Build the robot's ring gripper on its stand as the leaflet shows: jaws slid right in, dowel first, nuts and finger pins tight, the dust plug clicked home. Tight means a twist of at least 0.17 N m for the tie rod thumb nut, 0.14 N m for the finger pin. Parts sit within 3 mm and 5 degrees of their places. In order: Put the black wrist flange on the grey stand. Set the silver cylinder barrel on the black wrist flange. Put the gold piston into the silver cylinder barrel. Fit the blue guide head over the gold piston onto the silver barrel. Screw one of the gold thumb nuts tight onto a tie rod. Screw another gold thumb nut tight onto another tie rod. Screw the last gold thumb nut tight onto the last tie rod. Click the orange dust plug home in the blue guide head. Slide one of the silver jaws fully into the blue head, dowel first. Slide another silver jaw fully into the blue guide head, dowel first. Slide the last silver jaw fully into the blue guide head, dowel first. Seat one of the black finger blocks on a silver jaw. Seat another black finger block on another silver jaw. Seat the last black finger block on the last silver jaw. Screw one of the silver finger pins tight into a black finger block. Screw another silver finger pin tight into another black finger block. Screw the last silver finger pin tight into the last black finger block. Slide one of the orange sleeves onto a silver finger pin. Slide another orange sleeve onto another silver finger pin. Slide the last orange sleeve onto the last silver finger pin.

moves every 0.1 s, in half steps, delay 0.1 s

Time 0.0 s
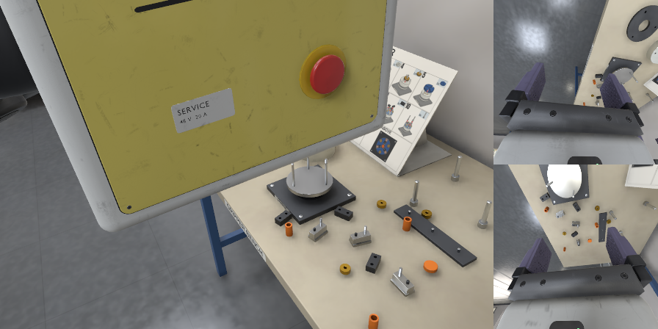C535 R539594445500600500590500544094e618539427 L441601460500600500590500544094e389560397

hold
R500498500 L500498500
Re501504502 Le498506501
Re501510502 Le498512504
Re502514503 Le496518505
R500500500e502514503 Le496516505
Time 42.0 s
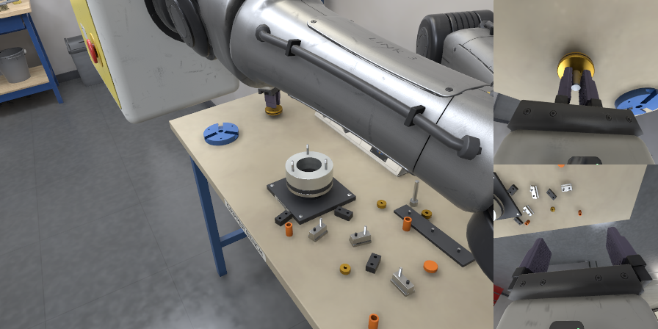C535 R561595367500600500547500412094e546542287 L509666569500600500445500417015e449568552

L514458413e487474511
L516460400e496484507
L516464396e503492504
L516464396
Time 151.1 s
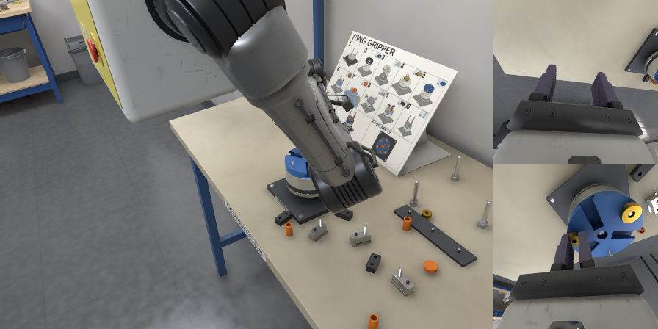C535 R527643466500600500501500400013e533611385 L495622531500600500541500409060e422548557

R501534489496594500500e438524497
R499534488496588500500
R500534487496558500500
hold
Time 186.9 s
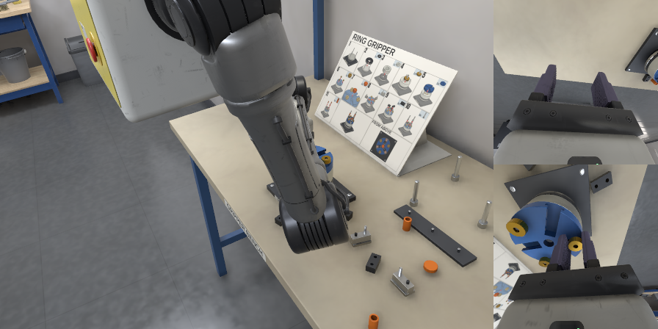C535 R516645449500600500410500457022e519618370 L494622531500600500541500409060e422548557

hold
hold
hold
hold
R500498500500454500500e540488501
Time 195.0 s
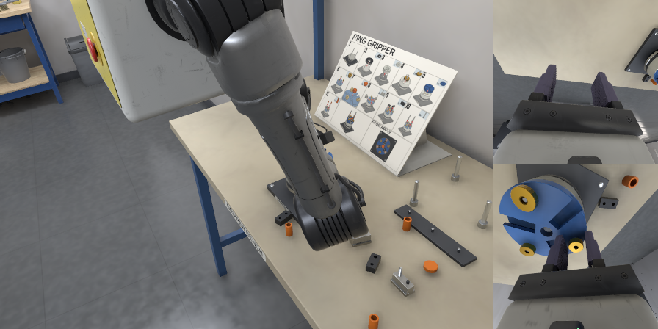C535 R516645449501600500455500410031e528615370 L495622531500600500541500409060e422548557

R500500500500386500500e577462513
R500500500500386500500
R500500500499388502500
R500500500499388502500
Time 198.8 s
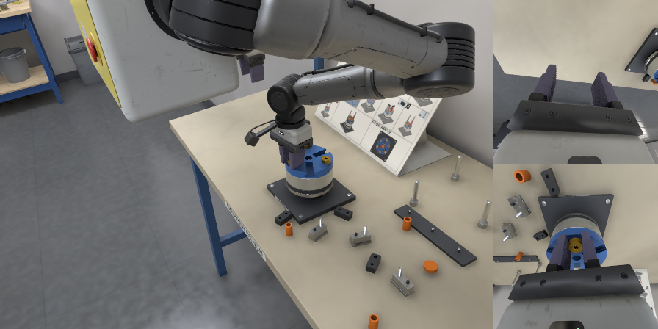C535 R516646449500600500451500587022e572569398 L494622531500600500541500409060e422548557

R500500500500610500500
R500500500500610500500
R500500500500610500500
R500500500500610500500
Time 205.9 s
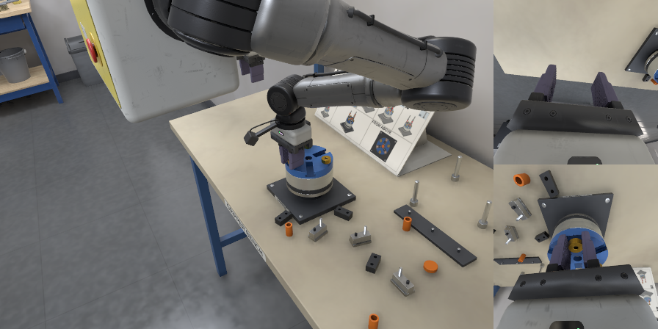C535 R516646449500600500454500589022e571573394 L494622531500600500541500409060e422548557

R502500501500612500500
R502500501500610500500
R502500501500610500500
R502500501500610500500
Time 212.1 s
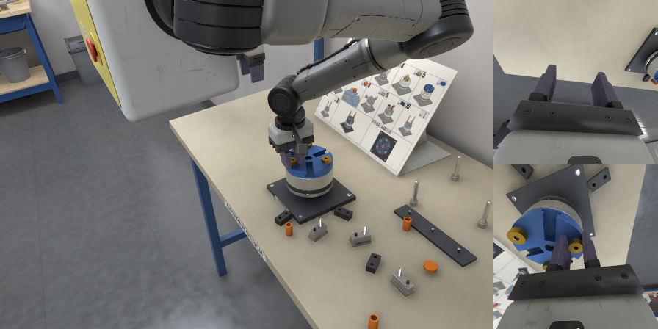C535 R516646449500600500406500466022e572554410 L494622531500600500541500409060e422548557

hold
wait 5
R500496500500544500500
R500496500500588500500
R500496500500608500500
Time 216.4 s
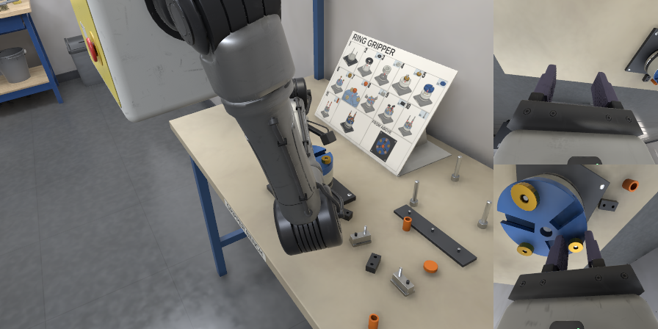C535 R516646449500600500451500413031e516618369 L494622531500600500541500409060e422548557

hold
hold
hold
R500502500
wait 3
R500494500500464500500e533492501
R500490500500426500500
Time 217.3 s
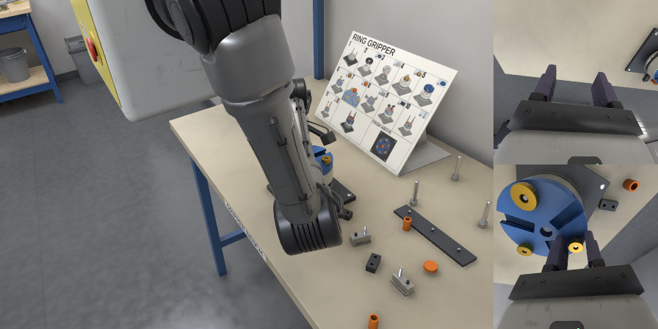C535 R516646449500600500451500413031e516618369 L494622531500600500541500409060e422548557

R504488500500408500500
R500488500500408500500e571474508
R498488499500408500500e570470509
R502488501500414500483e562470510
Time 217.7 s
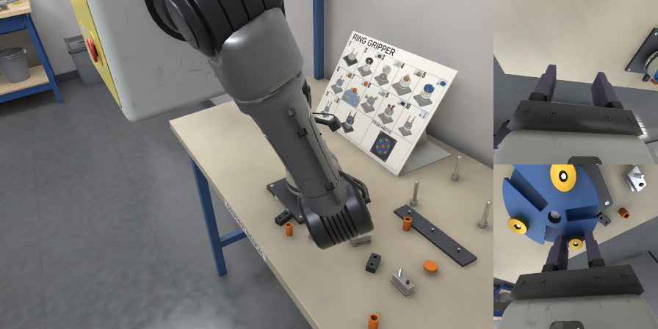C535 R516644449500600500507500400031e529614370 L494622531500600500541500409060e422548557

R502492501499444502500
R500496500499478502500
hold
hold
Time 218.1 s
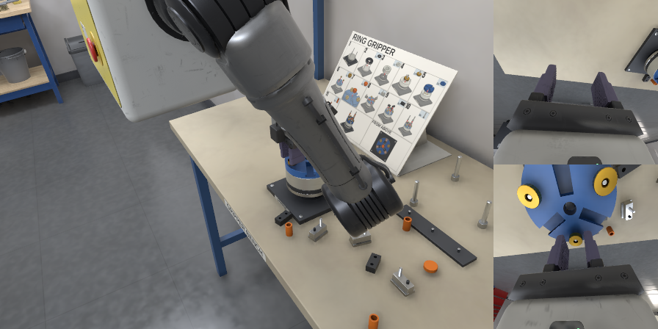C535 R516642449500600500547500412024e538610372 L495622531500600500541500409060e422548557

hold
hold
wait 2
R498510499
R499518497500498500500
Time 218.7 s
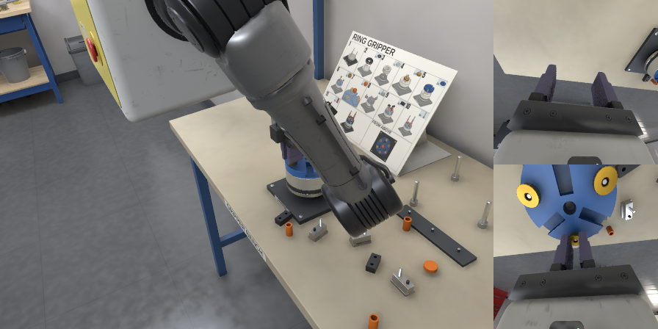C535 R516642449500600500547500412014e538610372 L494622531500600500541500409060e422548557

R498522495498498499500
R497526492
R498532490
R497538489496506500500
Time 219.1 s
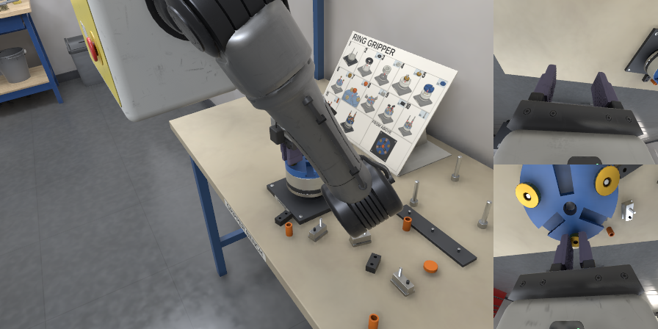C535 R516643449500600500548500412013e538610371 L495622531500600500541500409060e422548557

R497538489496536500500
R497540489496572500500
R497540489496590500500e439530484
R497540489496594500500e436528485
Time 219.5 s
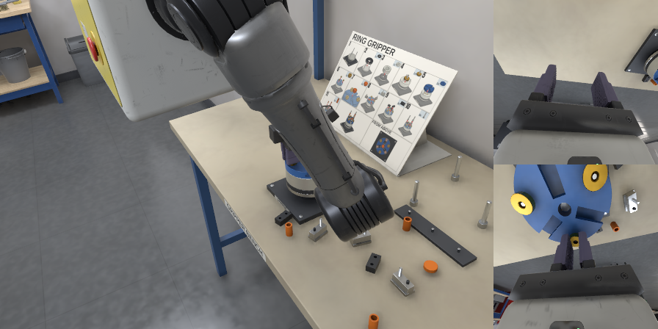C535 R516643449500600500526500403013e533613370 L495622531500600500541500409060e422548557

R498500499500500500500 L498500499
hold
hold
hold
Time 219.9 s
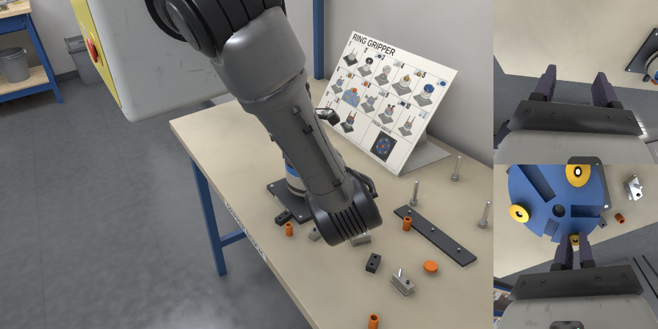C535 R515643449500600500515500401014e531614370 L494622531500600500541500409060e422548557

hold
R502500501
R504498502500498500517
R505496503500484500500
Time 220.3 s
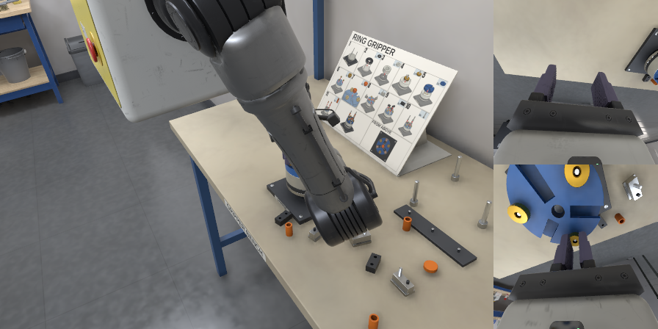C535 R516643449500600500514500401014e530614370 L494622531500600500541500409060e422548557

R504496502500466500500
R503498499500458500500
R499500497500456500500
R500500500500456500500
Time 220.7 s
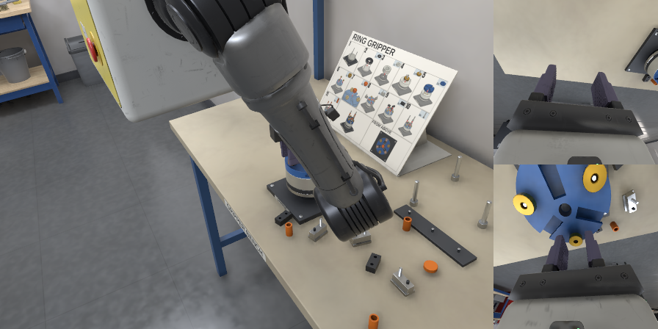C535 R516642449500600500537500407031e534612371 L494622531500600500541500409060e422548557

R499498502500460500483
R500498500500474500500
R498500499
R500500500500498500500
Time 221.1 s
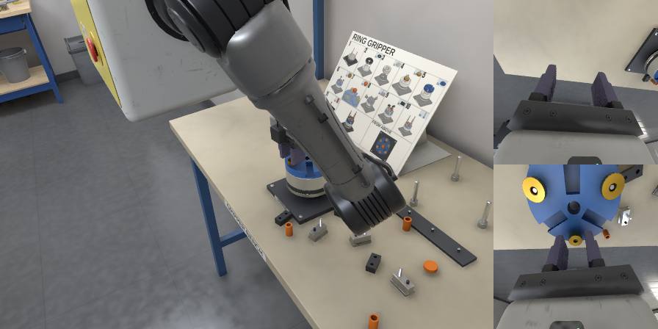C535 R516642449500600500558500418031e539610372 L494622531500600500541500409060e422548557

hold
hold
hold
hold
hold
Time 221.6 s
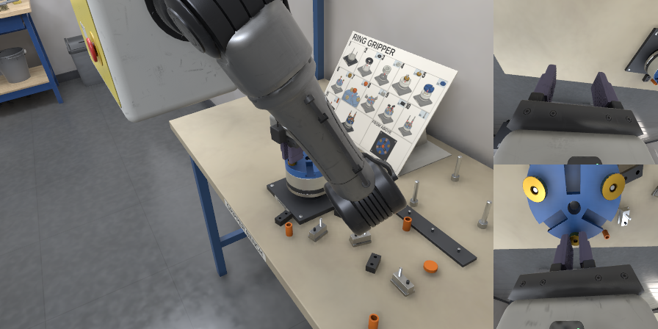C535 R516642449500600500558500418014e539609372 L494622531500600500541500409060e422548557

R498510499
R497518496500498500500
R498520495497498501500e503498495
R497524492
R498530490
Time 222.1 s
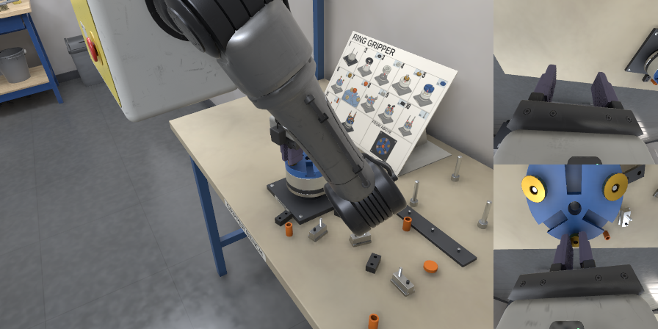C535 R516643449500600500559500419014e539609372 L495622531500600500541500409060e422548557

R497536489496506500500
R497536489496536500500
R497536489496570500500
R498536487496590500500
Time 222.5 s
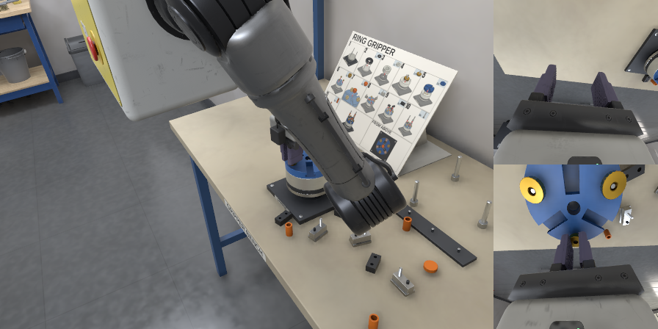C535 R516643449500600500551500414013e538610371 L495622531500600500541500409060e422548557

R498536490496594500500e436530485
R498536490496594500500e435526486
R497536489496594500500e432524487
R499536488496594500500e429522490
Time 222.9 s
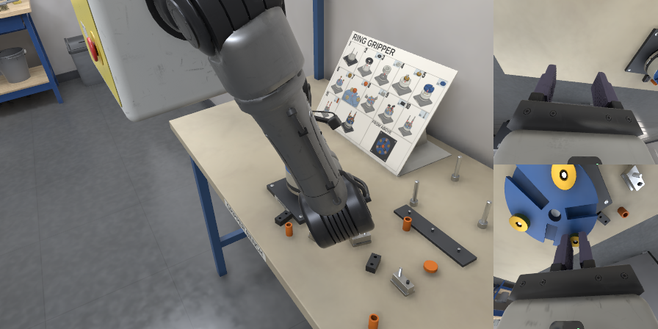C535 R516643449500600500491500400014e526615370 L495622531500600500541500409060e422548557

R498536490496594500500e425520492
R499536488496594500500e424518494
R498536490496588500500e428514496
R497536489495558502500
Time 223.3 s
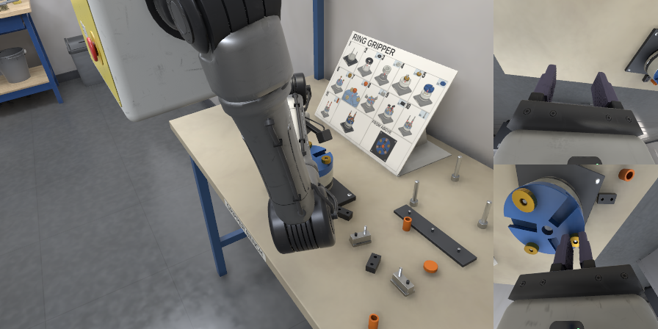C535 R516643449500600500433500426013e512619370 L495622531500600500541500409060e422548557

R497536489496526503500
hold
hold
R497516489
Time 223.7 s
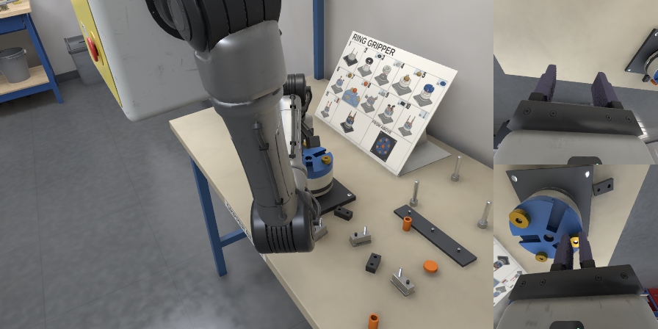C535 R516643449500600501417500444013e506620371 L495622531500600500541500409060e422548557

R499496488
R506472485e541494494
R516454482500500500528e616476486
R538466470500488500500e626468466
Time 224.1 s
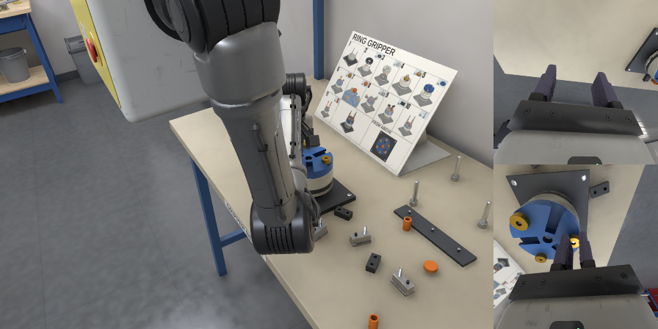C535 R516641447499600499417498445014e509620370 L494622531500600500541500409060e422548557

R551494450498478499500e589472447
R558518436499472502500e561476426
R571528429500468500500
R583530424500468500500
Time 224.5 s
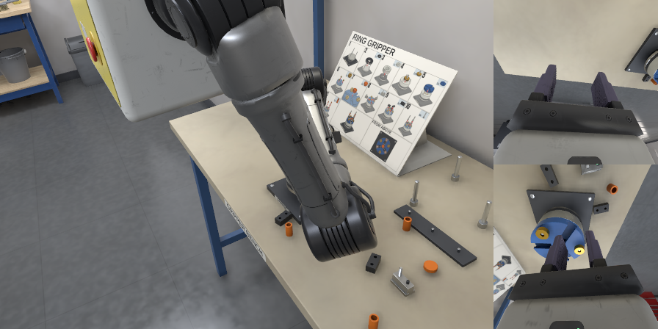C535 R525638438500600499425499434038e529614360 L494622531500600500541500409060e422548557

R581530423500468500500
R578530424502468501500
R577530425502468501500e544452417
R578530424500468500500
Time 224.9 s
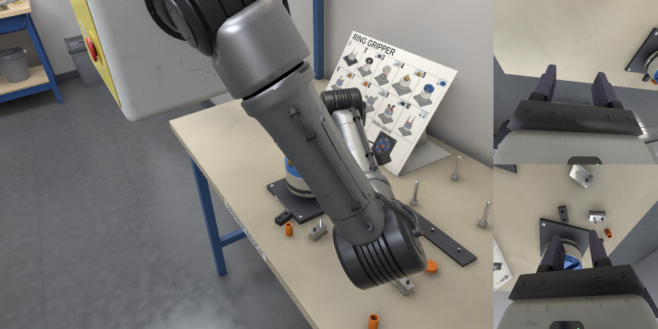C535 R542644423500600499442499418042e539607342 L494622531500600500541500409060e422548557

R578530424500468500500
R578530424500468500500
R578530424500468500500
R577530425500468500500
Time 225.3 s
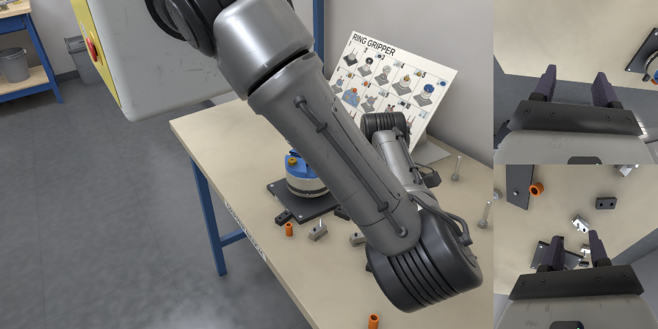C535 R558651407500600499463499407042e546597327 L494622531500600500541500409060e422548557

R576528429500470500500
R567526436500472500500
R557524446503474499500e514466473
R542532459503482499500
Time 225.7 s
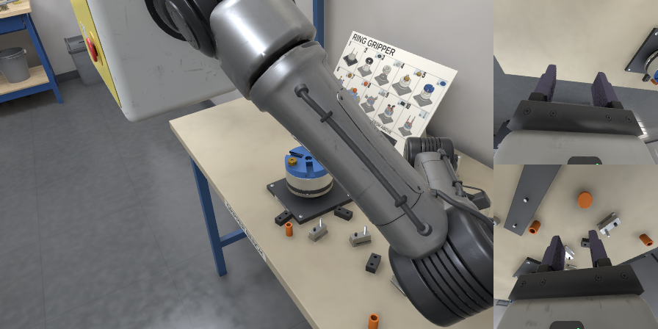C535 R573656392500600499484499401042e549588318 L494622531500600500541500409060e422548557

R529540470500490500500
R514542487
R505536496500498500500
R500520500
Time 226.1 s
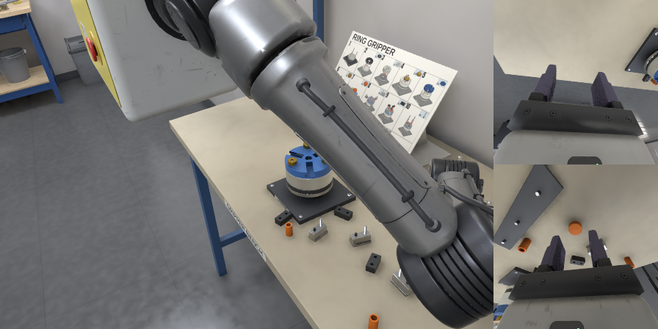C535 R580664385500600500493500400042e550586316 L494622531500600500541500409060e422548557

hold
R500500500
hold
R500504500
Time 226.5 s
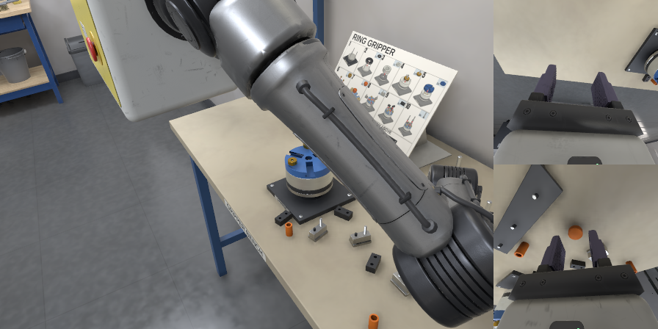C535 R580666386500600500493500400042e549587317 L494622531500600500541500409060e422548557

R498518499
R496532500498500499500
R495536502
R496532503
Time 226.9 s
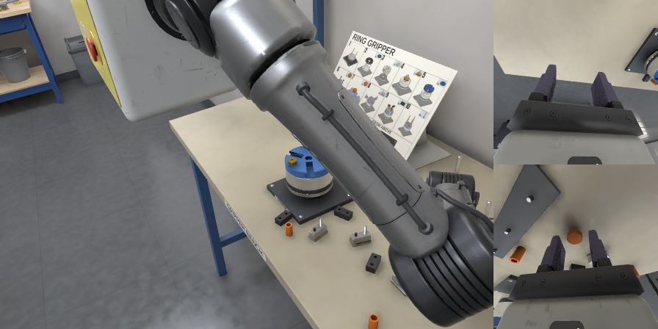C535 R580671385500600499493499400042e549589318 L494622531500600500541500409060e422548557

R500520500
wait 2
R502498501500500500460
R500500500500500500460
R500500500500500500460
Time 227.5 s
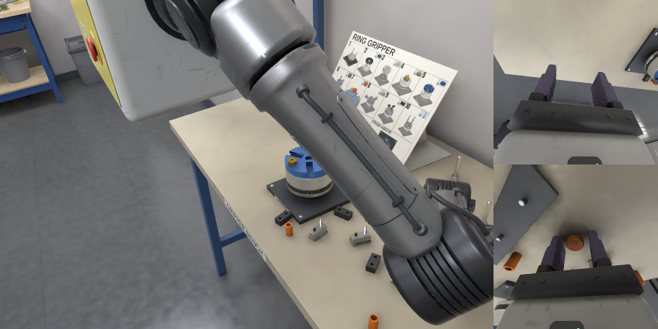C535 R580674386500600499493499400042e548591320 L494622531500600500541500409060e422548557

hold
R500500500500500500462
hold
hold
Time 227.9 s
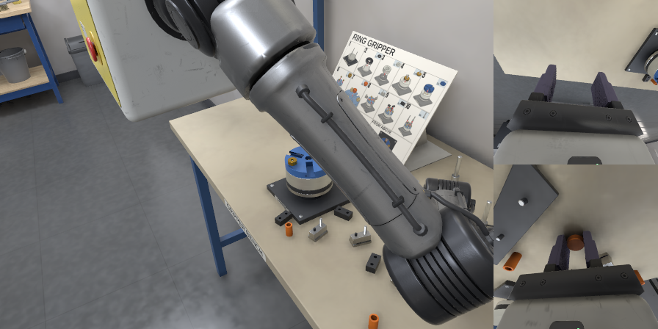C535 R580674386500600499493499400026e548591320 L494622531500600500541500409060e422548557

hold
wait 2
R499480502
R497462505
R488454519500494500500
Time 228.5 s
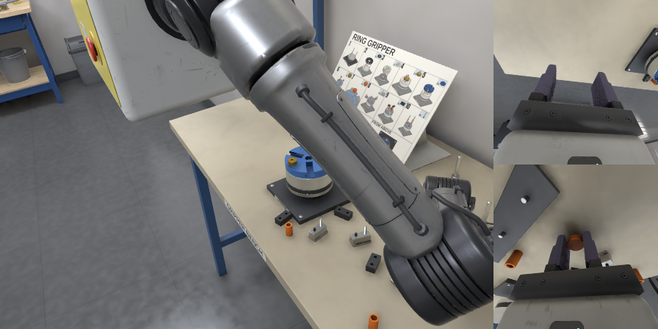C535 R579672386500600499493500400025e548591320 L494622531500600500541500409060e422548557

R473460535500488500500
R454460557500480500500
R444458572500476500500
R440454579500474500500e514514539
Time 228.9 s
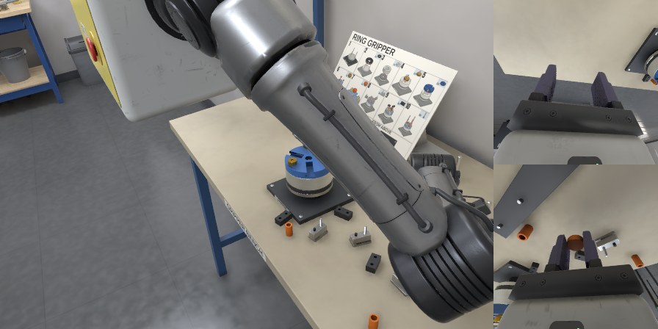C535 R573663394501600500504499400025e549590320 L494622531500600500541500409060e422548557

R439454581500474500500e516516547
R438454580499474502500
R438454580499474502500
R438454580500472500500
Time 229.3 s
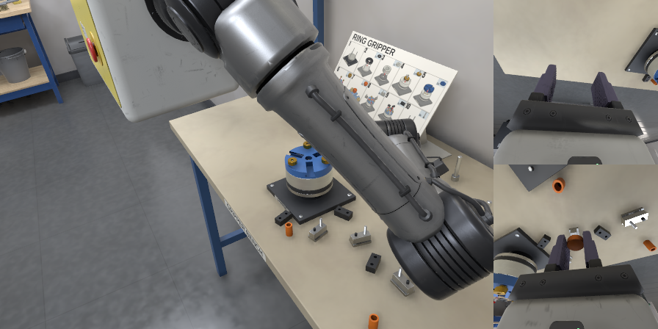C535 R560653411501600499522499403025e552593329 L494622531500600500541500409060e422548557

R438454580500472500500
R438454580500474500500
R438454580500474500500
R438454580500474500500e507510590
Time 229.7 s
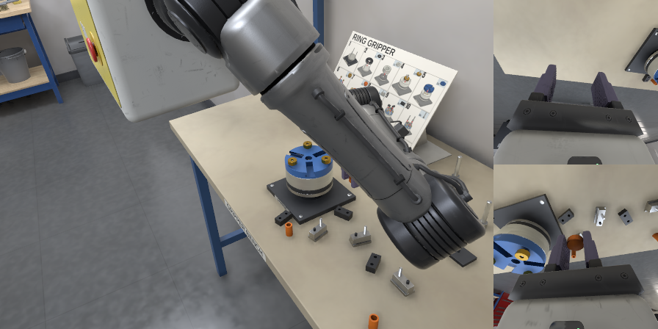C535 R547643428501600500541499409025e553598344 L494622531500600500541500409060e422548557

R439456579499474502500
R442456576499474502500
R444462572500476500500
R451476563500478500500
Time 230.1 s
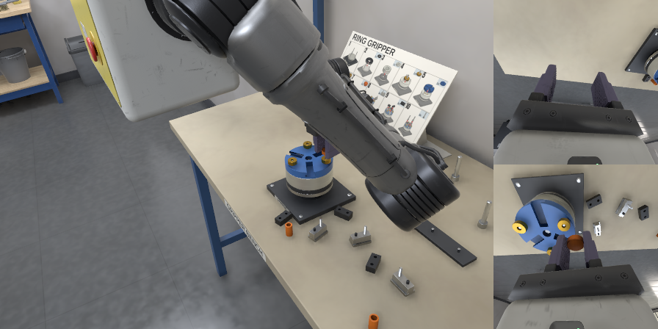C535 R534634444501600499557499418025e554600363 L494622531500600500541500409060e422548557

R461496552500480500500
R473524535502486501500
R482548522
R491552509
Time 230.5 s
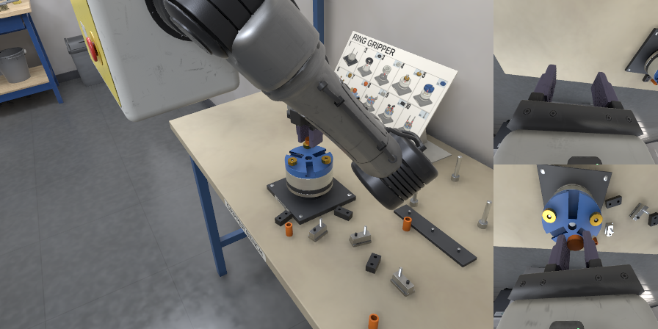C535 R527635454501600500567499426025e551601376 L494622531500600500541500409060e422548557

R499538502
R503520499
hold
hold
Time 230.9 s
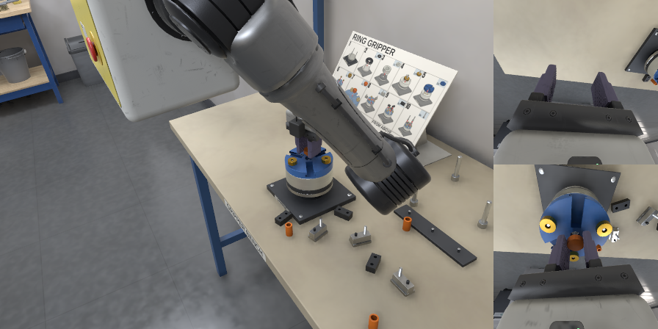C535 R527642454501600500567500426025e549603376 L494622531500600500541500409060e422548557

hold
R500502500
R497508501498500499500
R497512501
R497512501
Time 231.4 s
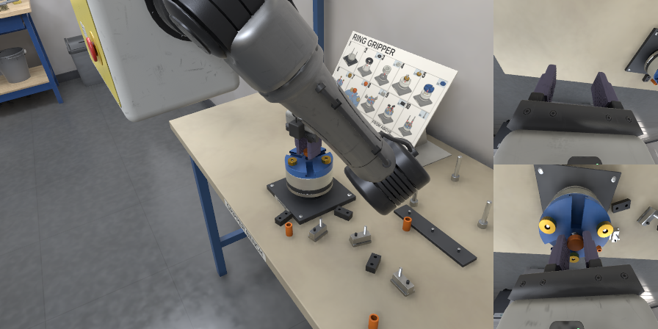C535 R526643454501600499567499426025e548603376 L494622531500600500541500409060e422548557

R498510499499500502500
R500510500
R500510500
R500510500e504498500
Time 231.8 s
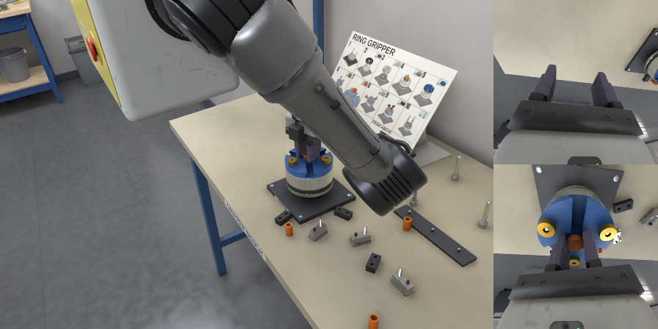C535 R526646454500600499567499426025e548604376 L494622531500600500541500409060e422548557

R500510500
R500512500
hold
hold
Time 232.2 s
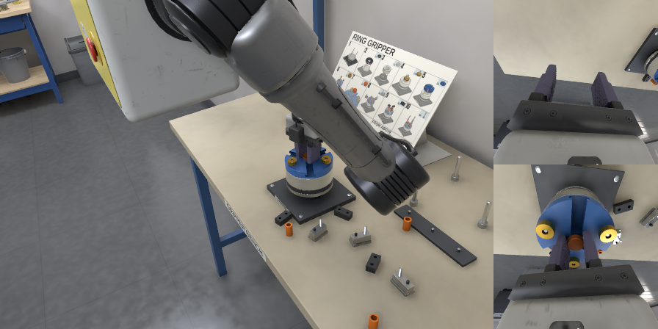C535 R526646454501600499567499426025e548603376 L495622531500600500541500409060e422548557

R500506500
R500504500
R500500500
R500496500
hold
hold
R500500500
hold
hold
hold
R500500500500500500510
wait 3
